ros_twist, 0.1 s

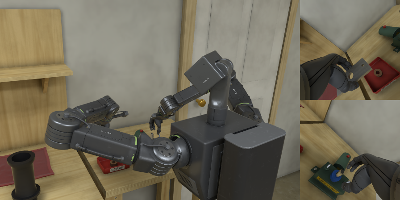R 519 -83 127, 3 -1 -100, 99 -10 3, 37, tips 11 14 104, 21 64 105, 5 63 105, -9 36 48, -18 35 43. L 501 209 178, -1 1 -100, -100 9 1, 34, tips 13 -15 104, 19 -62 106, 5 -62 105, -9 -36 47, -18 -35 43. Base. Camera -557 687 777, 78 -53 -35, -55 -83 3

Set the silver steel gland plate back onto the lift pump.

right_twist: {linear: {x: -0.104, y: -0.141, z: -0.091}, angular: {x: 0.00, y: 0.00, z: 0.00}}
right_gripper: {position: 0.037}
right_thumb: {thumb_x: 0.000, thumb_y: 0.000, thumb_z: 0.000}
right_index: {index_x: 0.000, index_y: 0.000, index_z: 0.000}
right_middle: {middle_x: 0.000, middle_y: 0.000, middle_z: 0.000}
right_ring: {ring_x: 0.000, ring_y: -0.015, ring_z: 0.044}
right_little: {little_x: 0.009, little_y: -0.010, little_z: 0.024}
left_twist: {linear: {x: 0.023, y: -0.247, z: 0.019}, angular: {x: 0.00, y: 0.00, z: 0.00}}
left_gripper: {position: 0.019}
left_thumb: {thumb_x: 0.000, thumb_y: 0.000, thumb_z: 0.000}
left_index: {index_x: 0.000, index_y: 0.000, index_z: 0.000}
left_middle: {middle_x: 0.000, middle_y: 0.000, middle_z: 0.000}
left_ring: {ring_x: 0.000, ring_y: 0.000, ring_z: 0.000}
left_little: {little_x: 0.000, little_y: 0.000, little_z: 0.000}
cmd_vel: {linear: {x: 0.000, y: 0.000}, angular: {z: 0.00}}
